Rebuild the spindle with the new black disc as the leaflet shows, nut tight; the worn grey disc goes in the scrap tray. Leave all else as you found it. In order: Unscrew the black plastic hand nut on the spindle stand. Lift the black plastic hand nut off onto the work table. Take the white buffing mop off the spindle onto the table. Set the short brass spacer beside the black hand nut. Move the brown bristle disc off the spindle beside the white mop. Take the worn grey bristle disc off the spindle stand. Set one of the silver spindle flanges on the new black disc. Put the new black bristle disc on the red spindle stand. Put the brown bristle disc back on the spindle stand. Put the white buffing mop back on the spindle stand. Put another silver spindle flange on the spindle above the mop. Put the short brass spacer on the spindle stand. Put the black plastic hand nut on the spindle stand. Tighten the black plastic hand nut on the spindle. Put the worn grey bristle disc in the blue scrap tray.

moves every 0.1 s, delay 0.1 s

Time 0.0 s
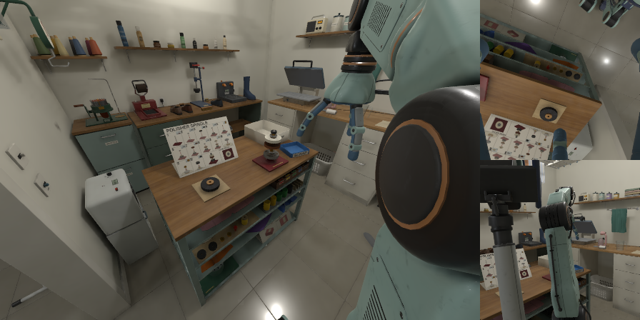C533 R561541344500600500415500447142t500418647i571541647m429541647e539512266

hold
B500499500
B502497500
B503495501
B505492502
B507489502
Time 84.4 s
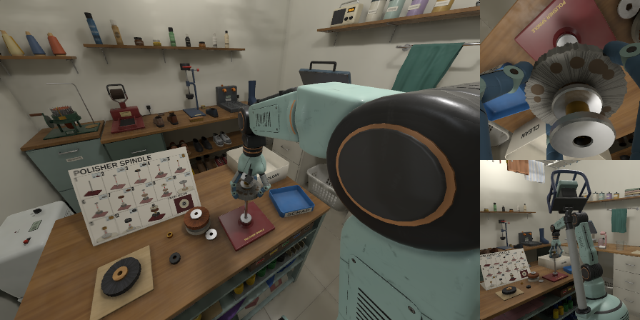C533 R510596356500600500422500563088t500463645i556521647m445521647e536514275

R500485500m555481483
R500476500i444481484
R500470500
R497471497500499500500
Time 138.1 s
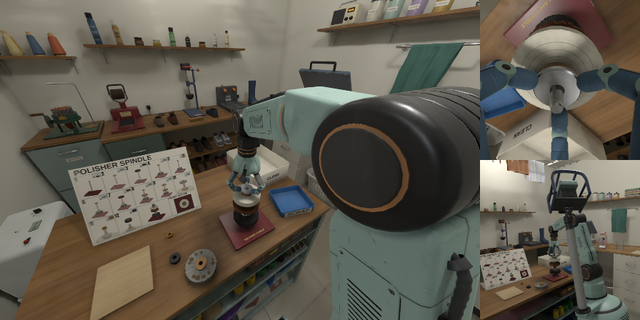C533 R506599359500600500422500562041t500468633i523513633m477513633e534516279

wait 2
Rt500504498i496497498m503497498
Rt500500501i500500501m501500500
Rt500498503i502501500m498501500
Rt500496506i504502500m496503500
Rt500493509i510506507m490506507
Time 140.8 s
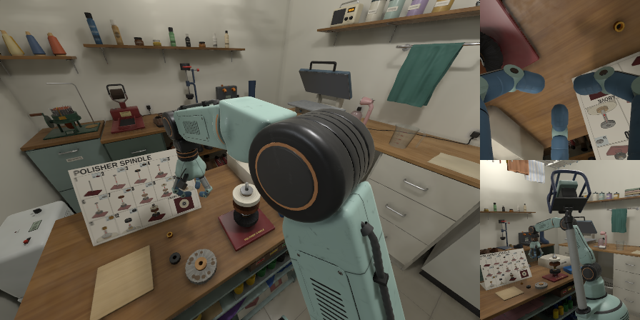C533 R461599351500600500412500548033t500475633i520512632m479512632e519523288

R468541494500494501500
R469541494500495501500
R469541494500495501500
R468542494500495500500
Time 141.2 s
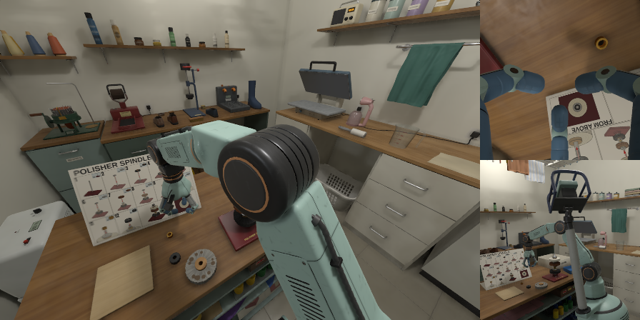C533 R446617348500600500409500540034t500475632i521512633m478512632e509530293

R469540495501495500500
R471538495501495501500
R478528497500497501500
R486518497500498501500
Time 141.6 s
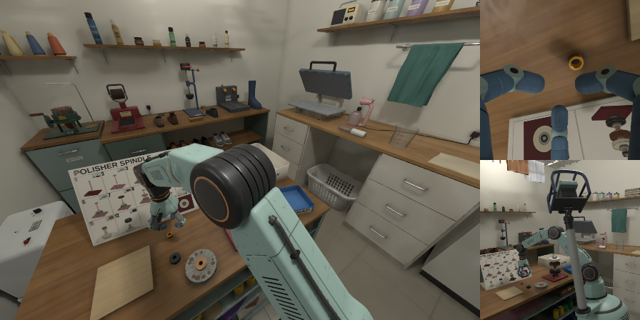C533 R433635346501600500406500533034t500475632i521513633m478512632e498540297

R493509499
hold
hold
hold
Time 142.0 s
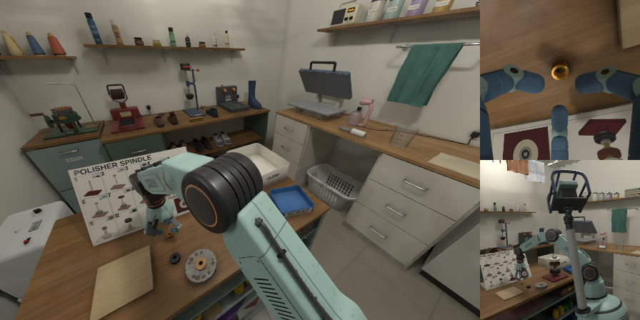C533 R429640345500600500405500532034t500475632i521513633m478512632e494543298

hold
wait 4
R500507500
R500514499
R500518499
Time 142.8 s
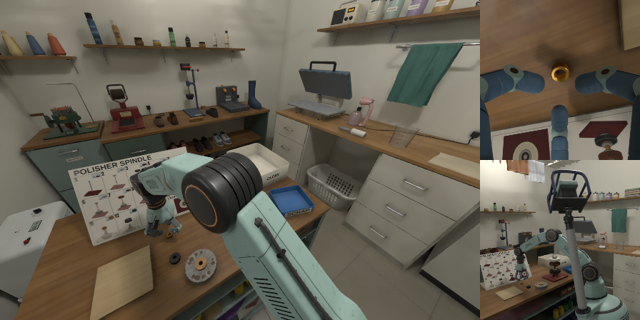C533 R429642345500600500405500532034t500475632i521513633m478512632e494544298

R500518500
R500517500
R501514500t500506500i496497500m504498500
R500508500
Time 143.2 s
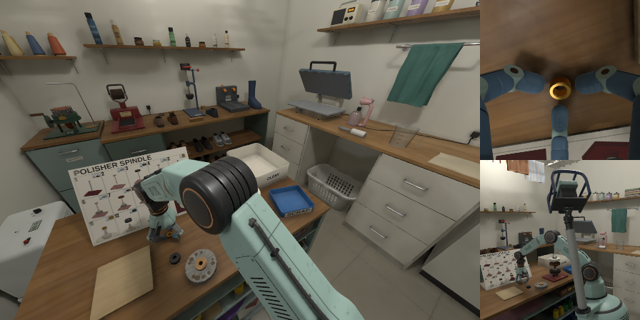C533 R429650345500600500405500532034t500475632i521512633m478512632e492546299

Rt500505500i496497500m504498500
Rt500503500i495498500m504498500
Rt500503500i495498500m504498500
Rt500503500i495498500m504498500
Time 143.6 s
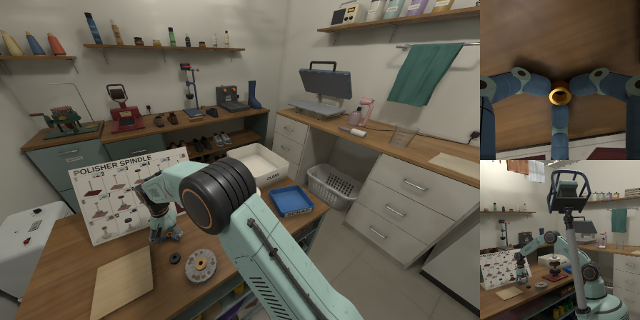C533 R429651345500600500405500532022t500482633i516509633m483510632e492547300

Rt500499500i500499500m502499500
Rt500501498i497498497m503498498
Rt500504497i493496495m506496496
Rt500506496i490495493m509495494
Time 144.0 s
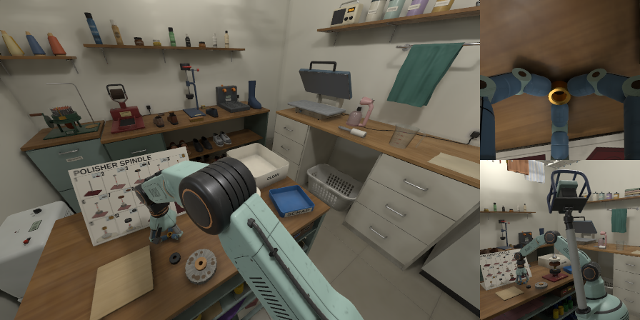C533 R429651345500600500405500532019t500482632i515508633m485508633e492547300

hold
Rt500504498i493496496m507497496
Rt500503499i495497497m505498497
R500499500
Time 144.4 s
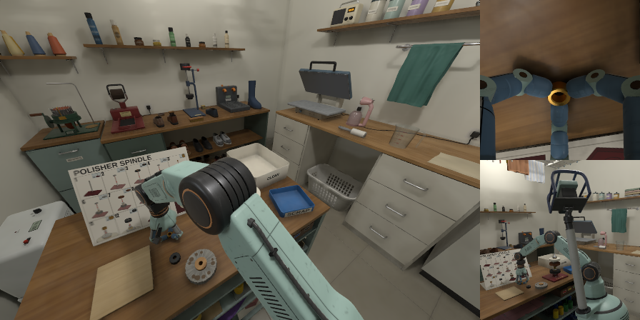C533 R429651345500600500405500532017t500483632i514508632m485508632e492547300

R500496500
R500492500
R500491500
R500492500
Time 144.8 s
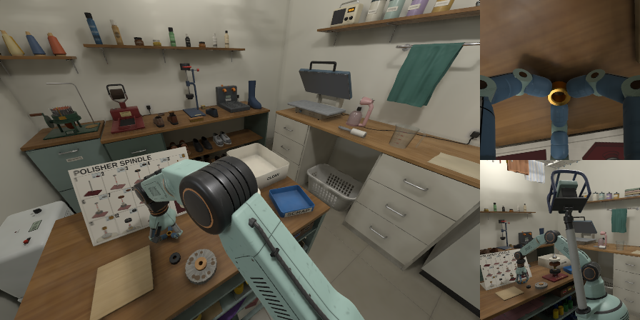C533 R429649345500600500405500532018t500482632i514508632m485508632e492546299

R500495500
hold
hold
R500490500
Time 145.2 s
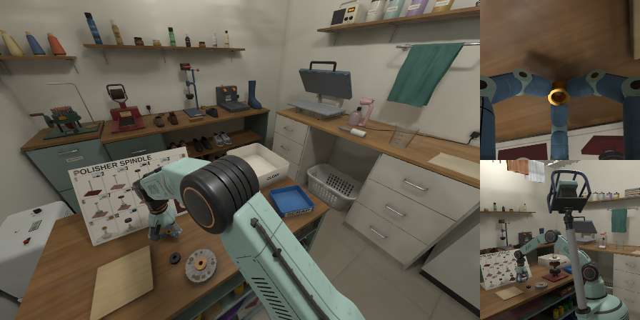C533 R429647345500600500405499532018t500482632i514508632m485508632e493546299

R501480500
R505470501500501500500
R509463502500502500500
R513458503500503500500
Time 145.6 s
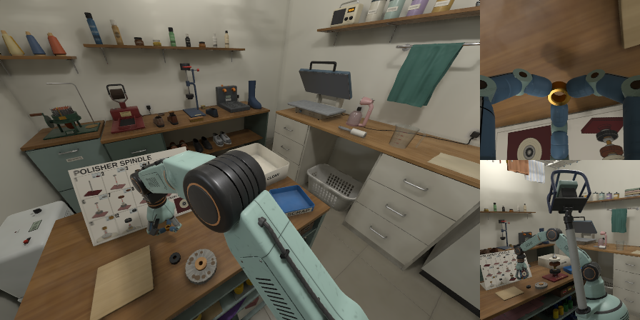C533 R431637345500600500405499533018t500482632i514508632m485508632e495542297

R517455503500504500500
R519453503500504499500
R518453503499504499500t500504497i494496496m506497496
R518452503499504500500t500505497m507496495
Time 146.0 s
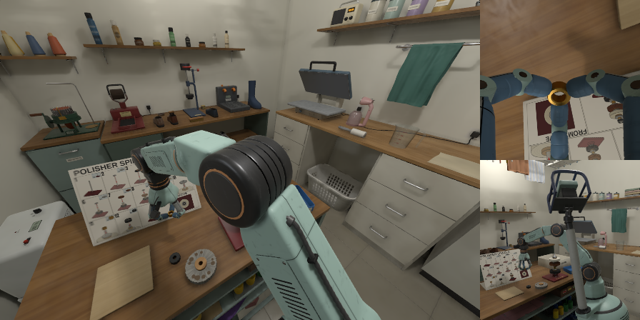C533 R438617346500600501407499538018t500482632i514508632m485508632e503534294

R518453503500504500500i493495495
R519453504500504499500t500505497m508496495
R520454504500504499500
R524457505500504499500i492496495
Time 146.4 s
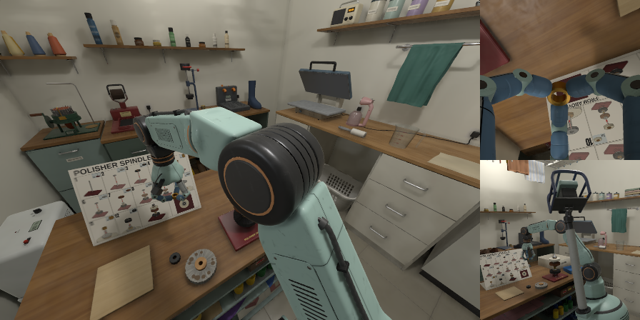C533 R446596348500600501410499543017t500483632i514507632m486508631e511528290

R529460505500505500500
R536467506499505500500
R542475507499505499500
R546485508500505499500i493496496m506497496
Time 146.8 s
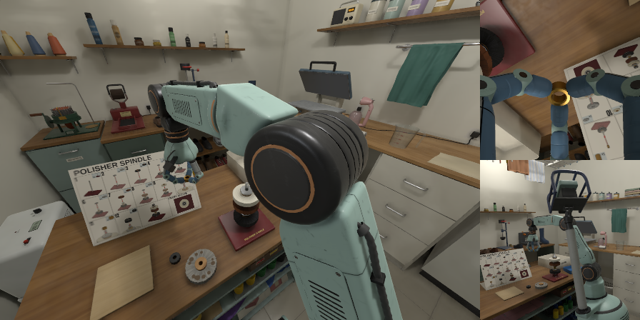C533 R460580350499600500413499550017t500483632i514508632m486508631e519523287

R548492508500504499500i492495495m507496495
R550497508500504499500
R550501509500504499500
R549504509500505500500
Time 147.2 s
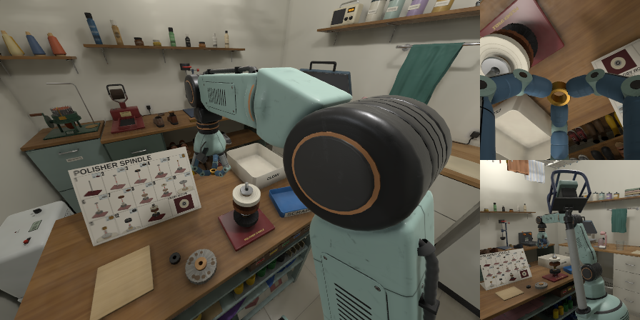C533 R481577354500600500417500555017t500483632i514507632m486508631e528518282

R548508508500505500500
R543516507500504499500
R536522506500504499500
R524521505
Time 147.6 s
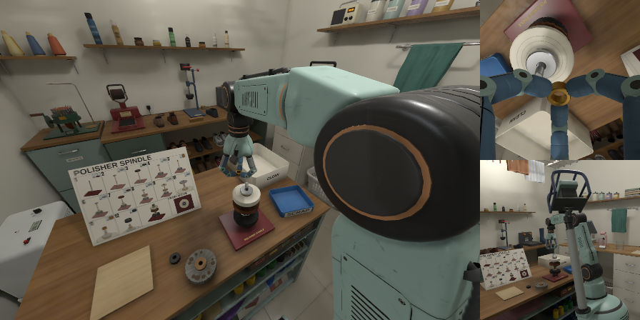C533 R501583358499600500421499561017t500483632i514507632m486508631e534515277

R513515503501502499500
R505508501t500504498i494497496m506497497
Rt500503498i495497497m504498497
R500500500
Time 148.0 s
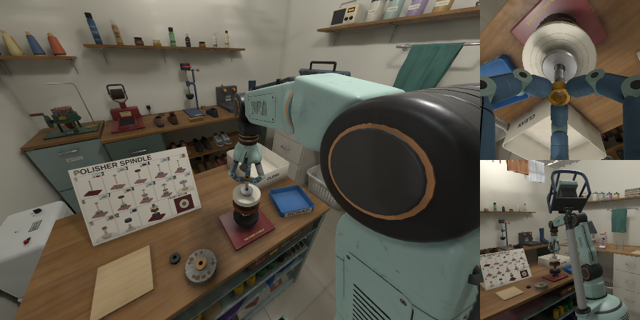C533 R506588359500600500422499563017t500483632i514508632m485508632e535515277

hold
R500501500
R500504500
R499508500499500500500
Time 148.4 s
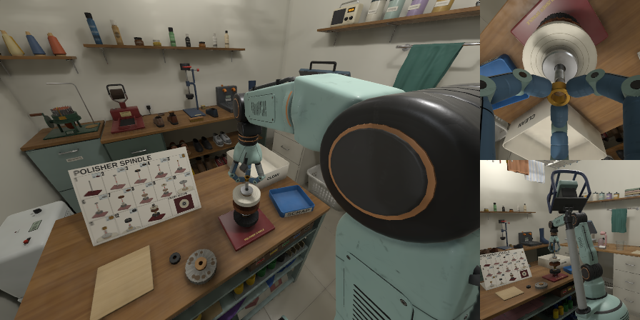C533 R506588359500600501422500563018t500482632i514508632m485508631e535515277

R499508500
R500507500
R500506499
R500506499
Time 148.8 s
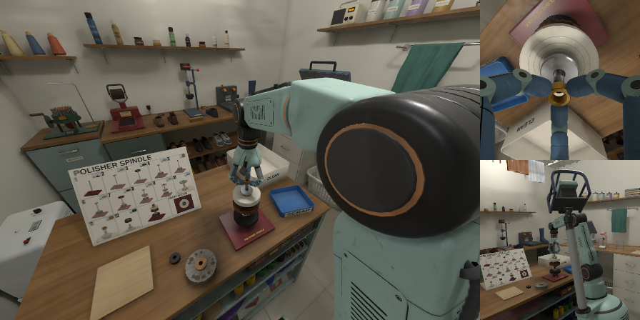C533 R506592359500600500422500563018t500482632i514508632m485508631e535515278

hold
hold
hold
R500507500
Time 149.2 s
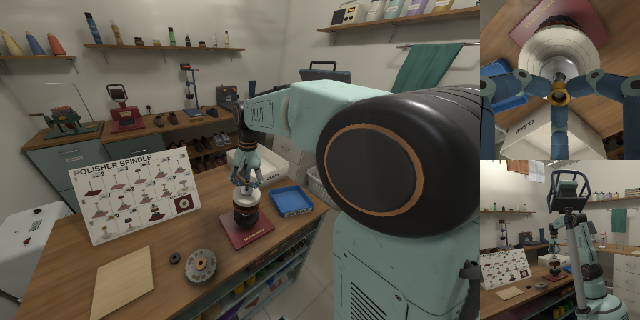C533 R506593358500600500422500563018t500482632i514508632m485508631e535515278

R500514500
R500515500
R500512500
R500507500
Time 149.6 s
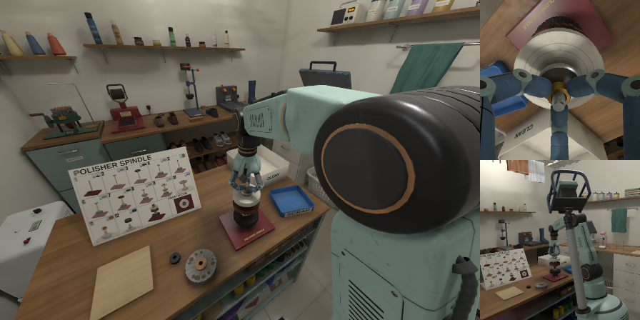C533 R506598358500600500422500563018t500483632i514508632m485508631e535516279

hold
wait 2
Rt500502499i497498498m502499499
Rt500499500i499500500m501500500
Rt500498500i502501500m498501500
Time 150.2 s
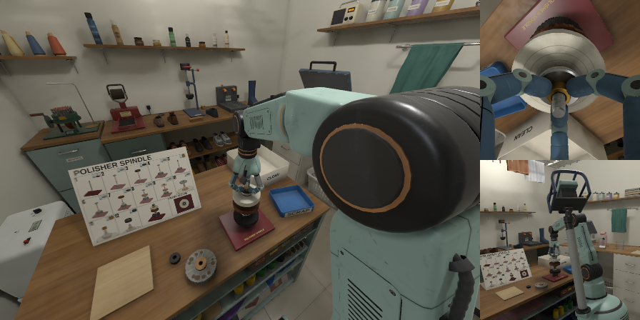C533 R506599359500600500422500563018t500482632i514508632m485508631e534516279

Rt500496500i504502500m496502500
Rt500492500i508505500m493504500
Rt500494501
Rm496503501
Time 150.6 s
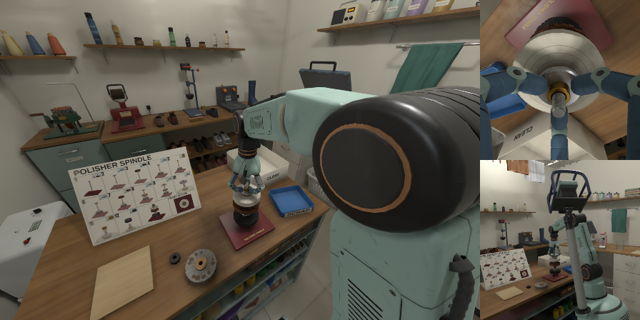C533 R506599359500600500422500563030t500476632i519511632m480511632e534516279

hold
R500499500
R500492500
R499482499
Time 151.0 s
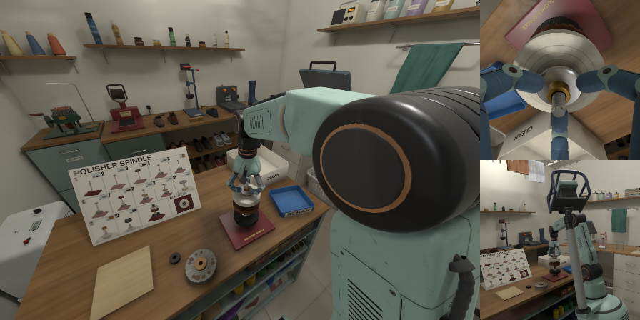C533 R506599358500600500422500563036t500474633i523513633m477513632e535516279

R499472499
R500467499
R500472500
R500481501
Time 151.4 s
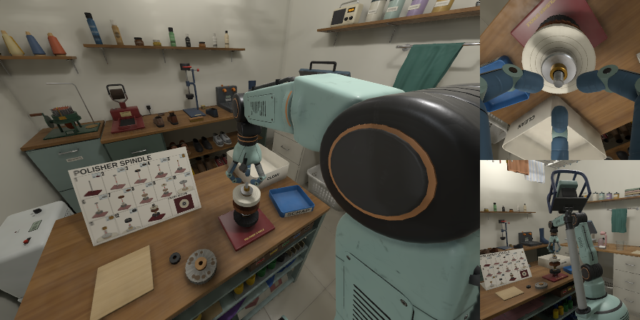C533 R506587358500600500422500563036t500474633i523513633m477513632e535515277

R500490501
hold
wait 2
Rt500498502i502501502m498501502
Rt500486510i512507510m488507510
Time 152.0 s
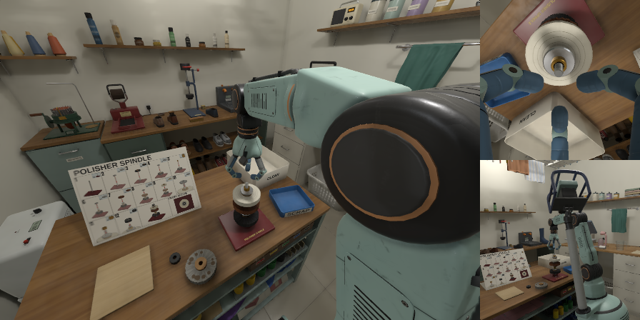C533 R506583358500600500422500563036t500474633i523513633m477513632e535515277

Rt500466516i529517516m470517516
Rt500455512i539523512m461523512
Rt500459503i535520504m465521504
Ri522513498m478513498
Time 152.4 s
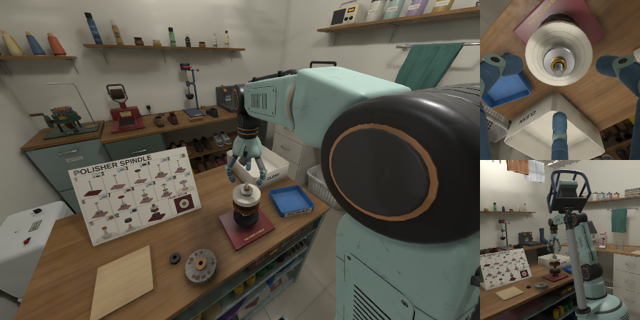C533 R506583358500600500422500563098t500442649i549528649m451528648e535515277

hold
hold
hold
R490500494500495500500t500512500i490494500m510494500
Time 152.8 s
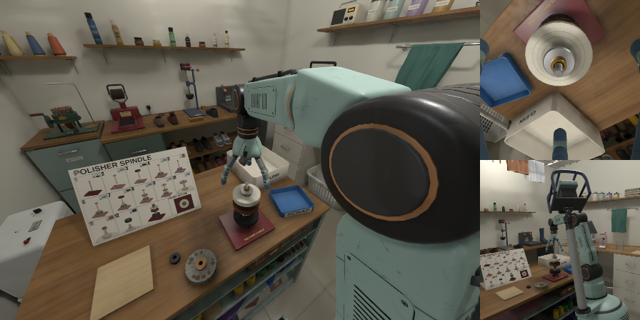C533 R506583358500600500422500563142t500418647i570541647m429541647e535515277

R479500488500490500500t500513500
R467499482500485500500t500511500i491495500m510494500
R459499478500480500500t500507499i492495499m509495499
R455502475500478500500t500505500i491495500m510495500
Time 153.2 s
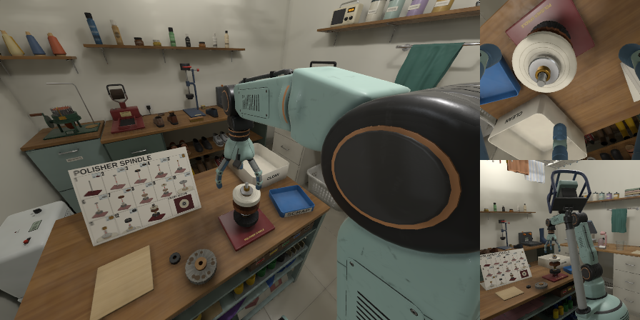C533 R498583354500600500414500552123t500431647i560535647m440535647e535514275

R456507475500478501500t500505500i491495500m510494500
R458515477499476501500t500506500i490494500m510494500
R461525479499476500500t500507500i491494500m510494500
R466534481500477501500t500508500i491494500m510494500
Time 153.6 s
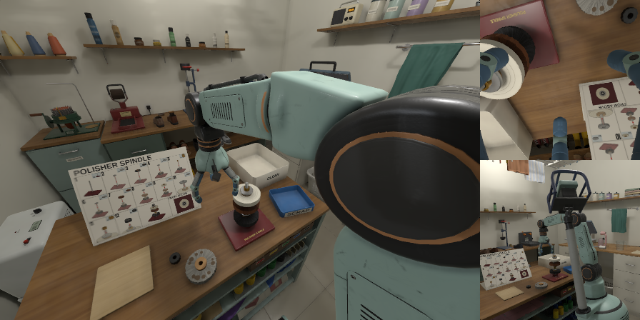C533 R479586343501600500402501519102t500438647i550529647m451528647e532515275

R471539483500477501500t500508500i490494500m510494500
R474542485500478501500t500508500i490494500m510494500
R474543486499479501500t500508500i489494500m510494500
R474542485499479501500t500509500i490495500m505498500
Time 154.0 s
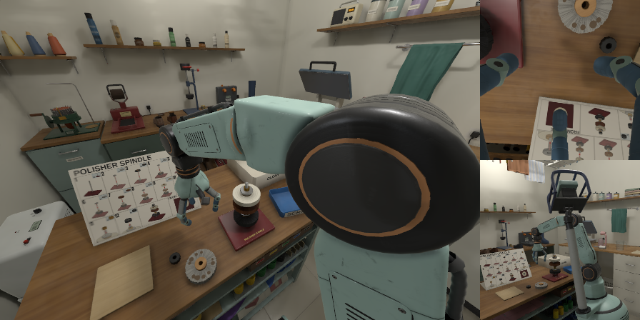C533 R465603335501600500401501485077t500448647i538522647m463521647e526517278

R474542485500478501500t500512500i495497500m505497500
R474542485500478501500t500512500i496498500
R474542486500479501500t500502499i497499499
R475541486500479501500t500509497i486492495m515492495
